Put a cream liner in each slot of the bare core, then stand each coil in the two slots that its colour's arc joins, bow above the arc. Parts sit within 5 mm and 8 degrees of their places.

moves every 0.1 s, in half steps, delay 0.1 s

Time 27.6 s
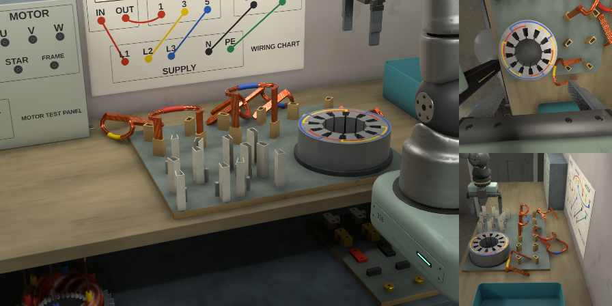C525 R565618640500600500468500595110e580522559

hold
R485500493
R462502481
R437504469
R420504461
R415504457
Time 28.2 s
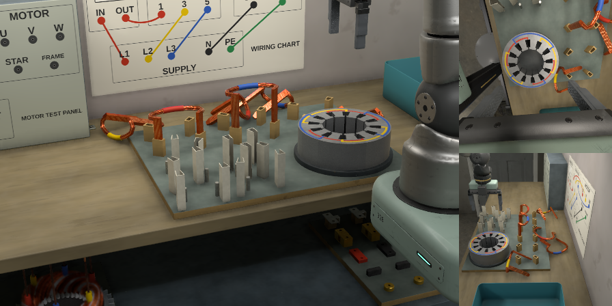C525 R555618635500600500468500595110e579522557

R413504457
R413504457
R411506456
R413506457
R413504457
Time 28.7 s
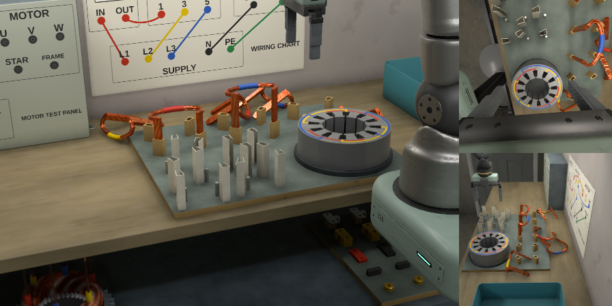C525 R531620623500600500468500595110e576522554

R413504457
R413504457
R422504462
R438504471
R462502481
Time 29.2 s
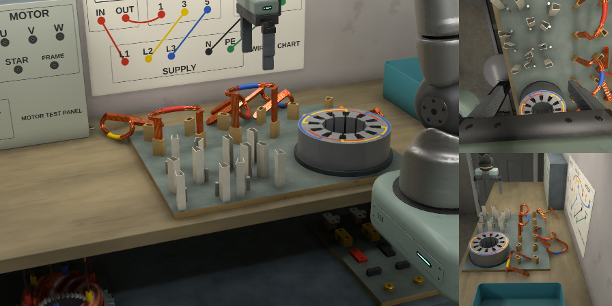C525 R509621612500600500469500595110e569523556

hold
hold
R500500500
R500500500500500500460
R489514494500496500460
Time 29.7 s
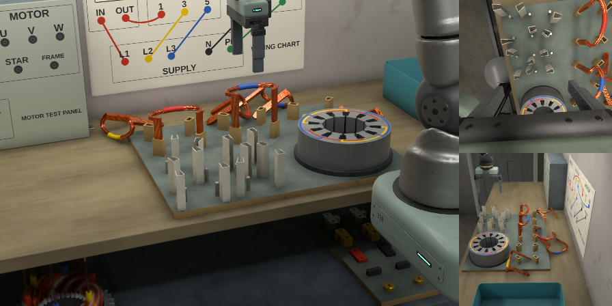C525 R505621611500600500468500595110e567524556

R473534487500490500460
R455554477500484500460
R444566471500480500500
R441572468500478500500e451524533
R439574467500478500500
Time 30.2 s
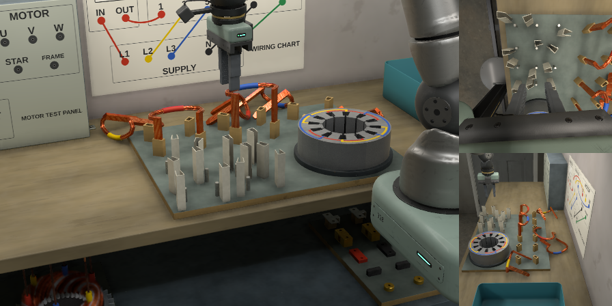C525 R495634605501600500456500590032e559527560

R439572467499478502500
R437572467499478502500
R437570467502478501500
R433564466502478501500
R436552464500480500500
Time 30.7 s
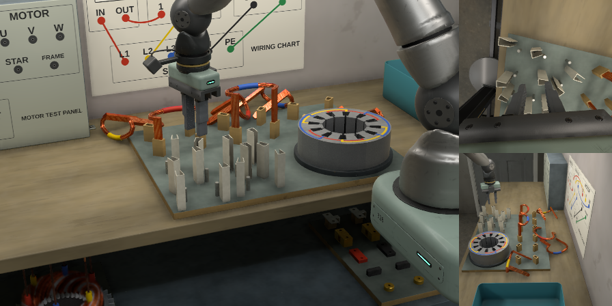C525 R478653596500600500438500579032e543536568

R446538472499484502500
R464520482499490502500
R486506491
hold
R502500501
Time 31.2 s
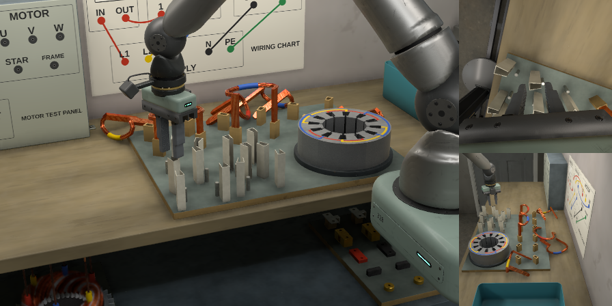C525 R468660591500600500431500572032e533543569

hold
hold
R502512501500502500500
R501526503500504500500
R499530502
R500524500
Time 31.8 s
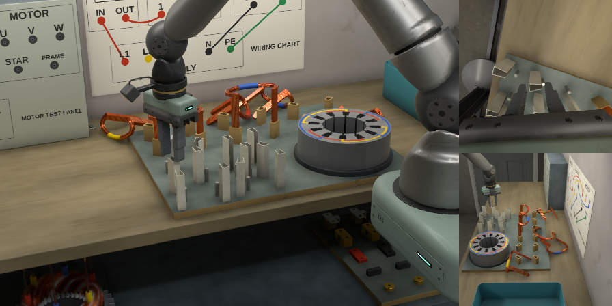C525 R468664591500600500432500573032e531545570

R501514498
hold
hold
R500500500500500500490
hold
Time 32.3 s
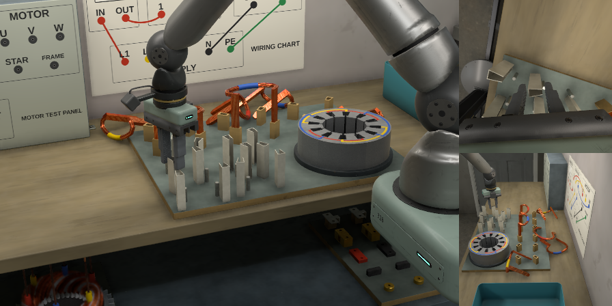C525 R468667591500600500432500573032e530545570

hold
R500500500500500500497
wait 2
R500494500500500500496
R500470500500500500508
R502440501
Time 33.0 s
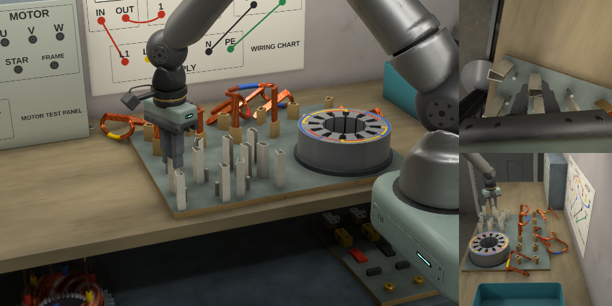C525 R468666591500600500432500573022e530545570

R510416503
R523406507
R550420514500498500500
R577444523500496500500
R592470528
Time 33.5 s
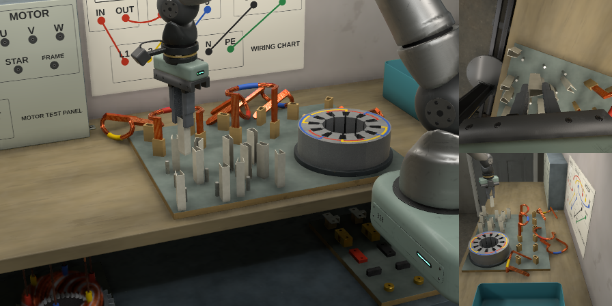C525 R476644593499600500431499573022e543535566

R598488530501498498500
R602496529501496498500
R603498532
R603500532498498499500
R599502530498496499500
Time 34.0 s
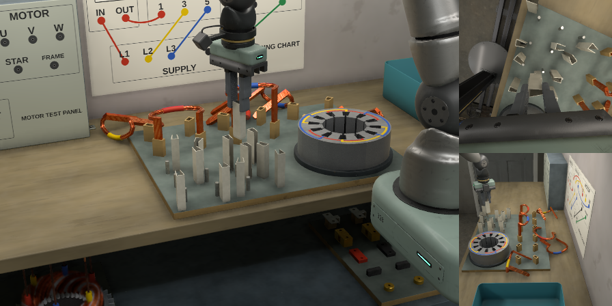C525 R504641602500600500429499571022e560527561

R602500529
R602500529501498498500
R599500530501498498500
R601500531501496498500
R601500531
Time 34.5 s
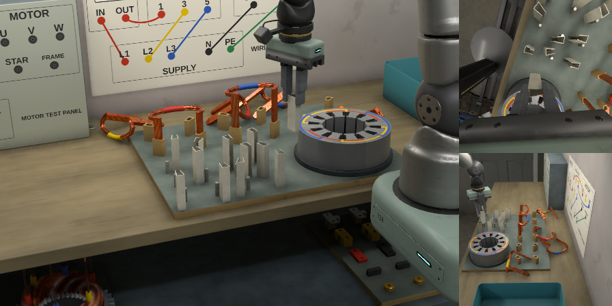C525 R531641610500600500427500569022e572523557

R602500529500498500500
R601500531500496500500
R601500531
R598502530501498498500
R591508525501498498500
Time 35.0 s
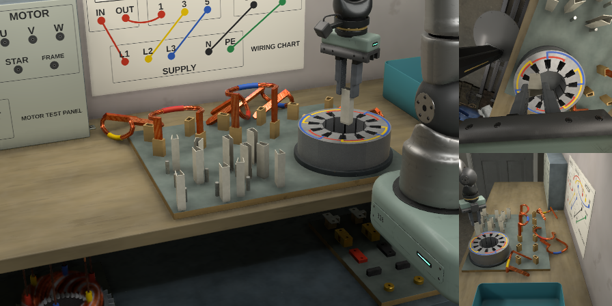C525 R562642619500600500425500566022e581522555

R560526517
R527538509500498500500
R508528502
R502510501
hold
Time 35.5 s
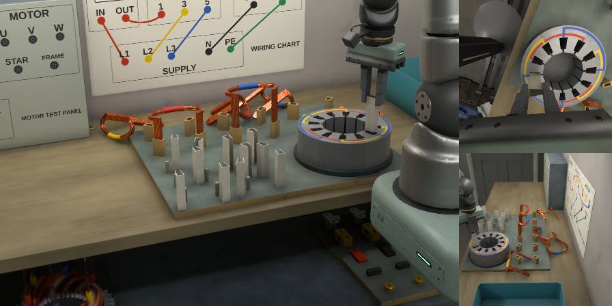C525 R571648621500600500424500565022e580523560

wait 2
R500500500
R500504500
R500510500
R500514500
R500510500
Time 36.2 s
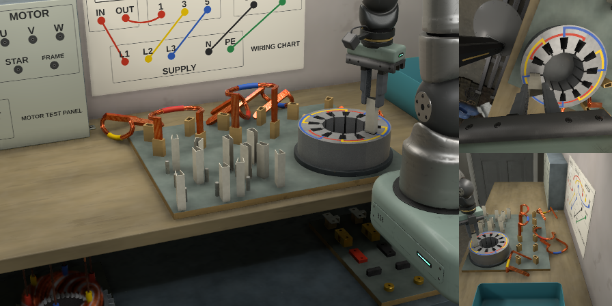C525 R571649621500600500424500565022e580523561

hold
hold
R500528500
R500554500e495514547
R500560500e495518553
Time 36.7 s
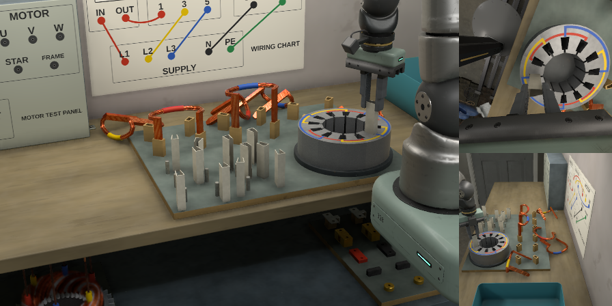C525 R571652621500600500424500565022e579524564

R501550498
R500536500
R500522500
hold
R500502500
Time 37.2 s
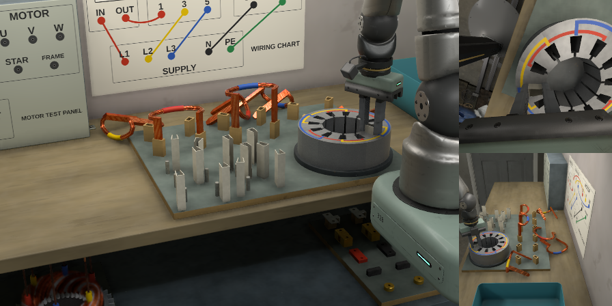C525 R571664621500600500424500565023e578528575

hold
hold
R500502500500500500510
R500502500500500500509
hold
hold
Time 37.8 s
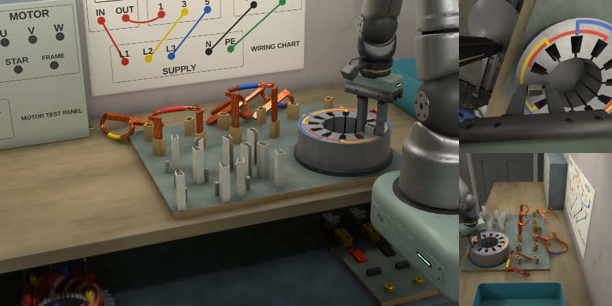C525 R571664621500600500424500565031e578528575

R500488500
R500466500
R484456497500502500500
R453462489500506500500
R425478484500508500500
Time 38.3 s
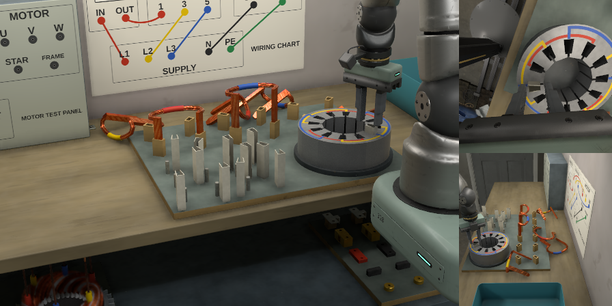C525 R568657621500600500425500566031e578526570

R412492480500508500500
R406500480500508500500
R404502479500508500500
R404502477500508500500
R404502477500510500500
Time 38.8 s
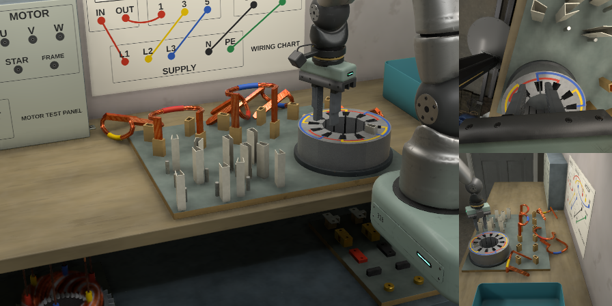C525 R543656615500600500430500572031e571525566

R404502477499510502500
R404502479499508502500
R406506480500508500500
R406514478500508500500
R418518481499508502500
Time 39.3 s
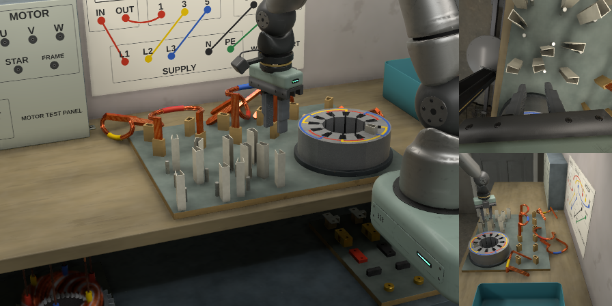C525 R517657609501600500437500578031e559529567

R435520485499506502500
R457516490500504500500
hold
hold
R502500501
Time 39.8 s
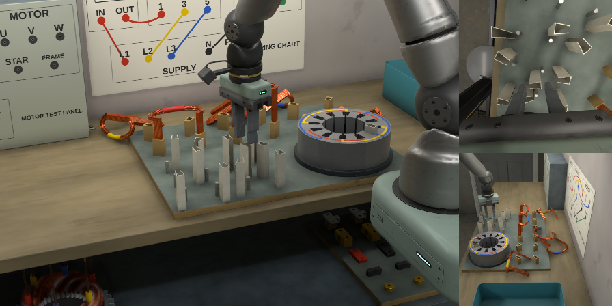C525 R505660606500600500440500580031e550533569

hold
R500508500
R502518501
R502526501
R500528500
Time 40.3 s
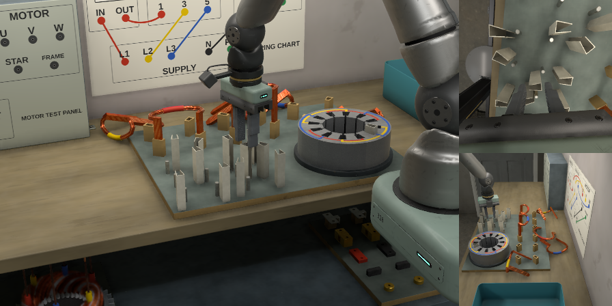C525 R505663606500600500440500580031e549534570

R500520500
R500508500
hold
R500500500500502500490
hold
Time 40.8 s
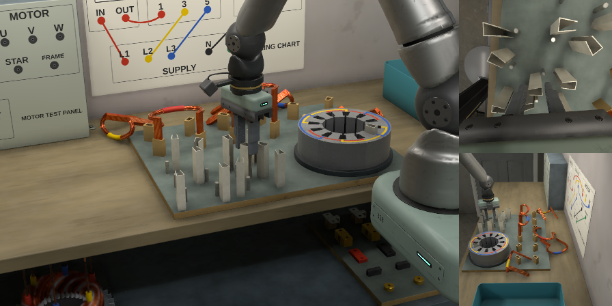C525 R505667606500600500441500580026e546535571

hold
R500500500500500500497
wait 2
R500496500500500500496
R500470500500500500508
R500440500
R500414500
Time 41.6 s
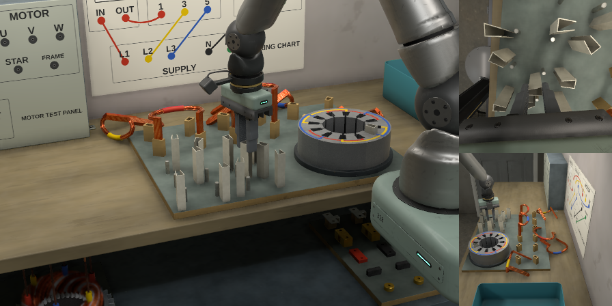C525 R505664606500600500441500581022e548534570

R503404503500498500500
R523418520500494500500
R546442540500492500500
R563470558500490500500
R573492566500488500500
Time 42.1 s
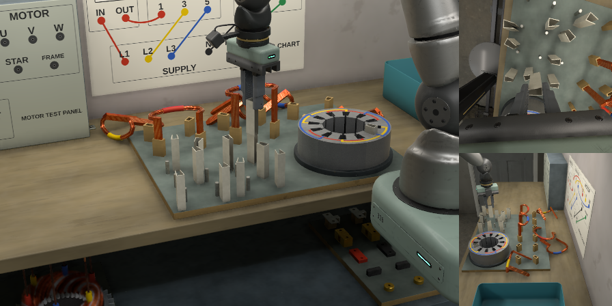C525 R510642611500600500438500578022e561527562

R578502570500488500500
R580502570500488500500
R580500570501488498500
R578500572501490498500
R574502569500490500500
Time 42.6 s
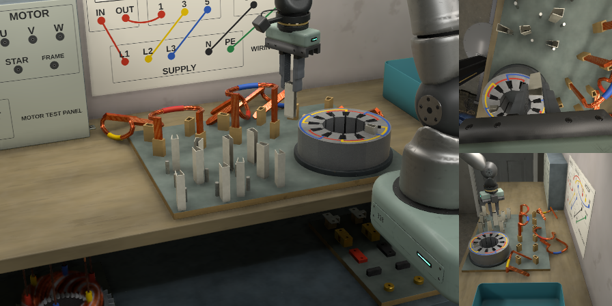C525 R533641631500600500428500570022e568527570

R570510563500490500500
R545526542500492500500
R521538519
R505528504
hold
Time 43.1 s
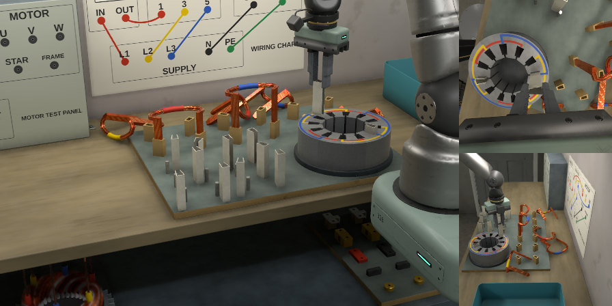C525 R546646643500600499424500565022e569530577

hold
hold
R498500499503500499500
hold
R498502499
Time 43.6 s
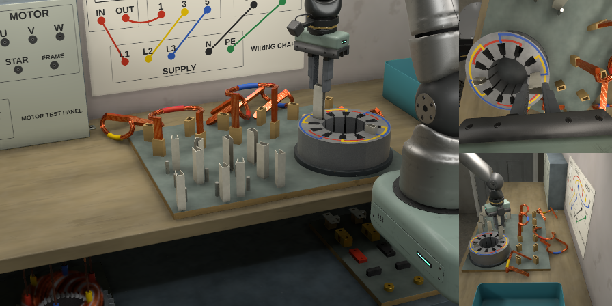C525 R545648643500600500424500565022e568530577

R500504500
R500510500
R501514498
R500510500
R500504500
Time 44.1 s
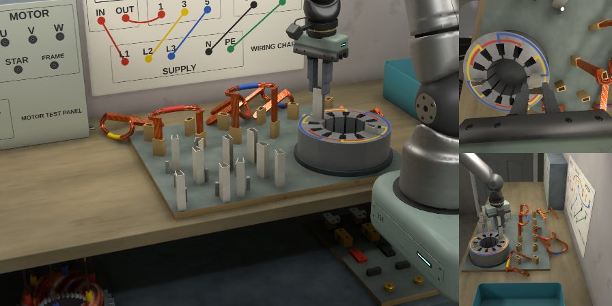C525 R545649643500600501424500565023e568531578

hold
hold
R500528500
R500554500
R500560500
R500550500
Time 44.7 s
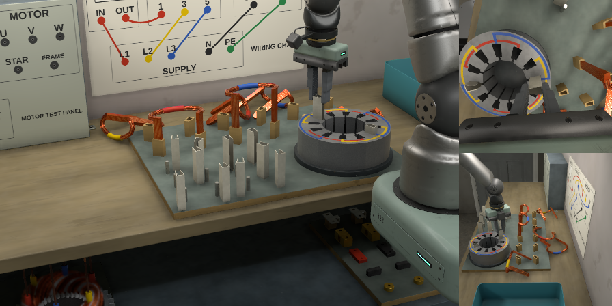C525 R545656643500600501424500565023e566533582

R500536500
R498522499
hold
R498510499
hold
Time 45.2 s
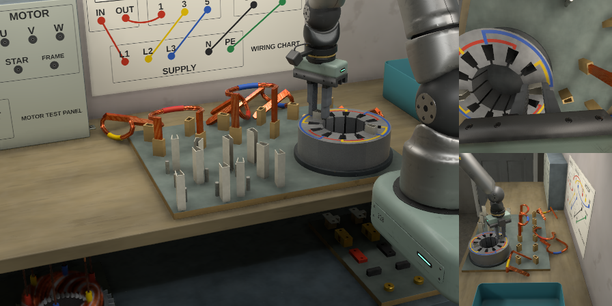C525 R546663643501600501424500565023e564536586

hold
R498508499500500500510
R498508499500500500506
R498502499
R501474498
R500456500
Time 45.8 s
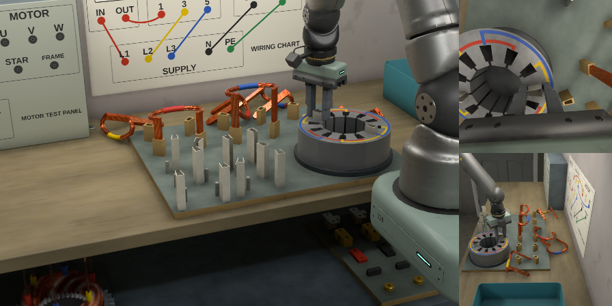C525 R545664643501600501424500565029e564536587

R501468503
R501490503497500501500
R501500503
hold
hold
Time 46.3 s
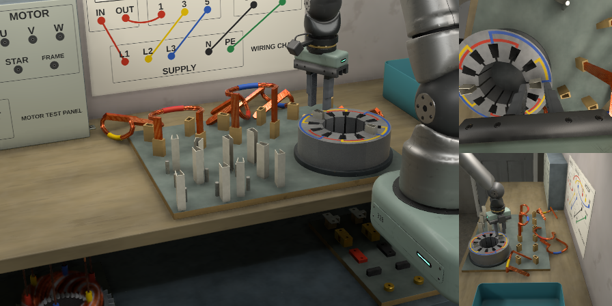C525 R546658643500600500424500565029e566534583

R500500500500500500481
hold
hold
hold
R500502500
R500514500
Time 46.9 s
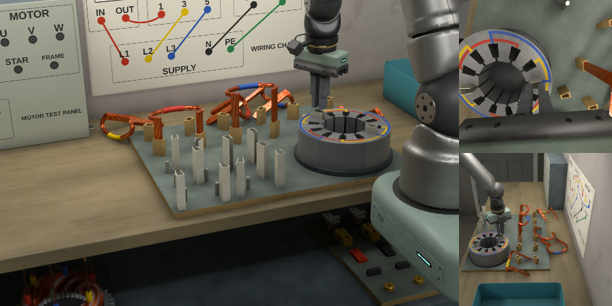C525 R546658643500600500424500565009e566534584

R500524500
R500518500
hold
hold
R499490497
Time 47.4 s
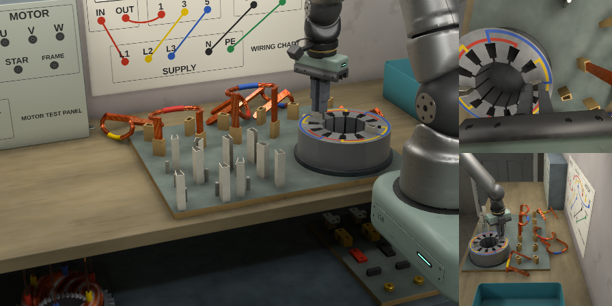C525 R546660643500600500424500565009e565535585

R493474496500502500523
R465468484500508500500
R435476468500516500500
R411490456500522500500
R404502452500524500500
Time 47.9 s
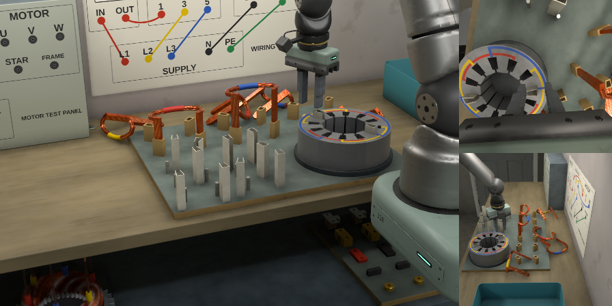C525 R538655640500600500429500570032e563533580

R402514453500524500500
R404520452500522500500
R419522459500520500500
R438522469500516500500
R467514485
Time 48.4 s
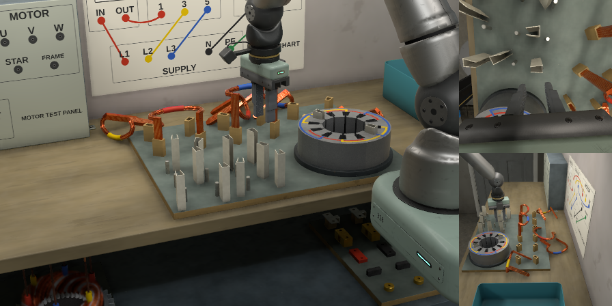C525 R513658627501600500445500584032e550535575

R491506495499502502500
hold
hold
R498512499
R498524499
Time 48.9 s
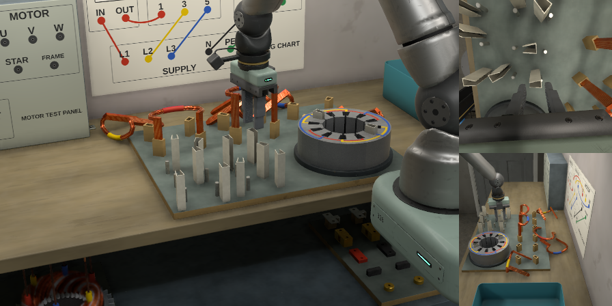C525 R509660625500600500448500586032e548536575

R500530500
R500526500
R500516500
hold
hold
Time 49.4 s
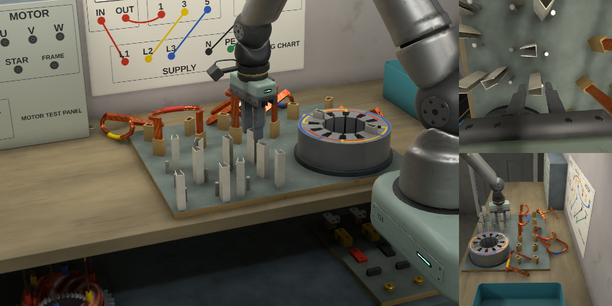C525 R508667625500600500448500586032e545539578

R500500500500500500489
hold
hold
hold
R500494500
R500468500
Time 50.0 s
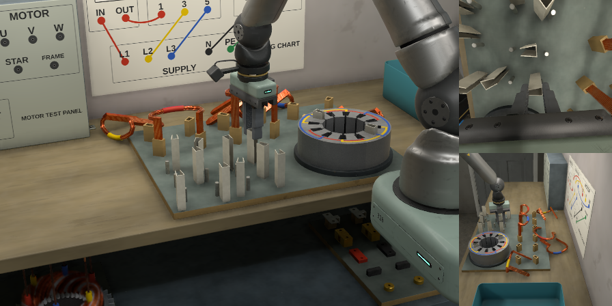C525 R508667625500600500448500586023e545539578

R502438501
R511414506500504500500
R523406512500508500500
R548420526500510500500
R572444538500510500500
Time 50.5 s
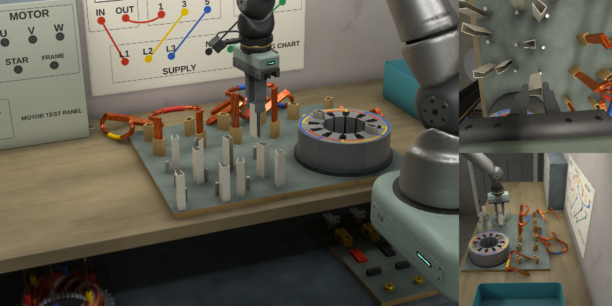C525 R511649626500600500451500587023e553532571

R588472548498510499500
R594490548498512499500
R595498550501512498500
R595500550501510498500
R593504549500510500500
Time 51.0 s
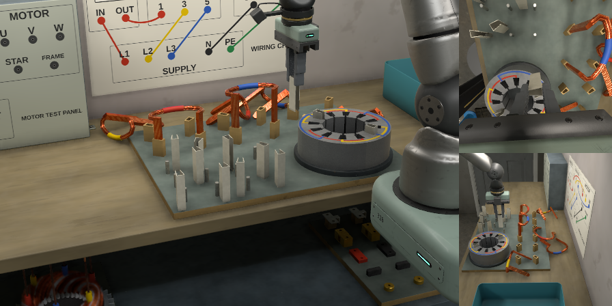C525 R534641638500600500460500592023e563529571

R586508545500510500500
R558524529500508500500
R525540514
R507530504
hold
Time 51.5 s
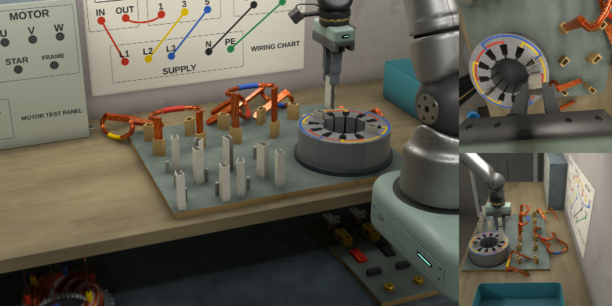C525 R552646648500600499467500594023e567531579

hold
hold
R500502500
R500506500502500501500
R499512502
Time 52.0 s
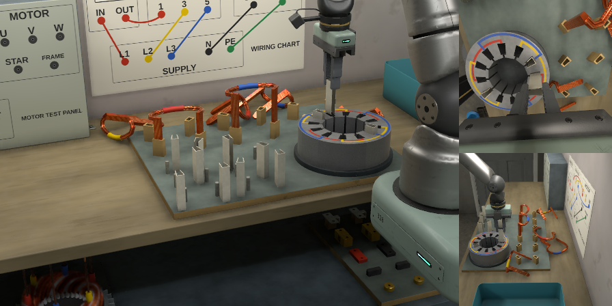C525 R553648648500600500467500594023e566532579

R500514500
hold
hold
hold
R500502500500500500506
hold
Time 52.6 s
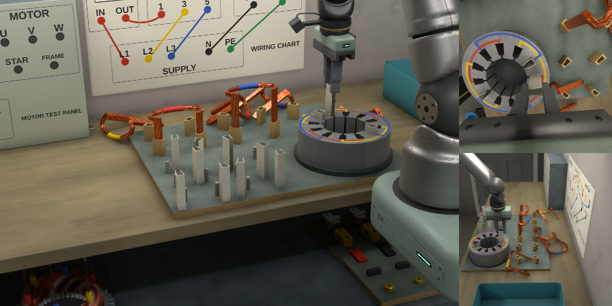C525 R553650648500600501467499594023e566532580

R500500500
hold
R500490500
R500472500
R500468500
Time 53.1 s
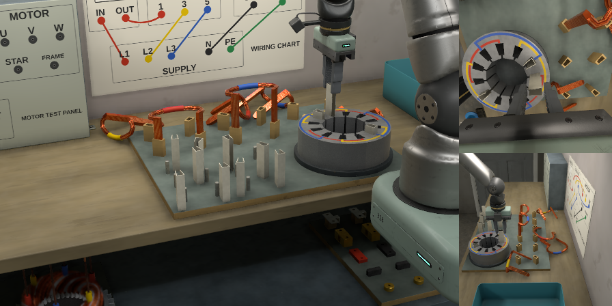C525 R553649648500600500467499594029e566532580

hold
hold
R500500500498500499481
R500500500
hold
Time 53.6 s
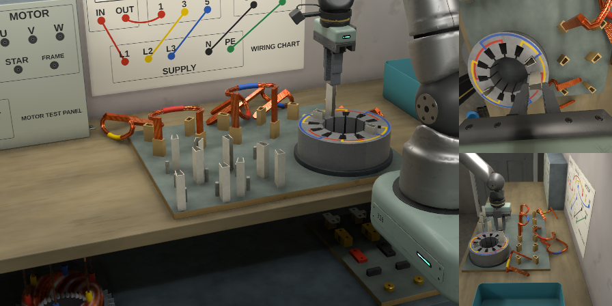C525 R553645648500600500467500594009e567531578

hold
R500506500
R500536500
R500566500
R500574500
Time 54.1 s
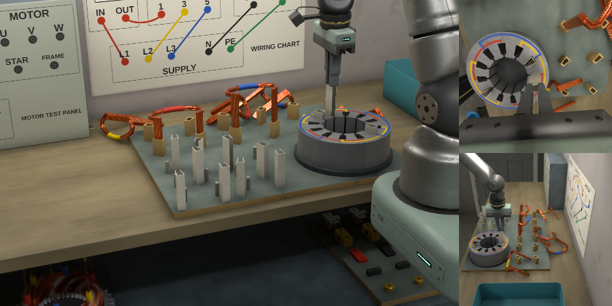C525 R553648648500600500467500594009e566532580

R500564500
R500538500
hold
R500510500
R499502502
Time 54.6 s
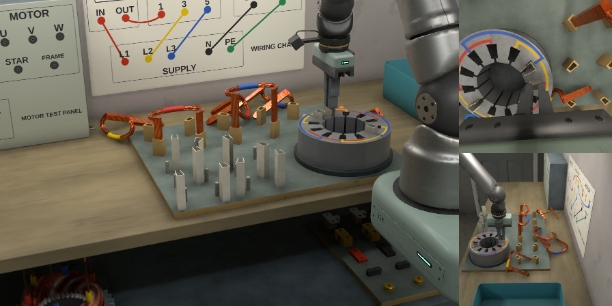C525 R553660648500600500467500594009e564536586

hold
hold
hold
R500482500
R495466496500500500523
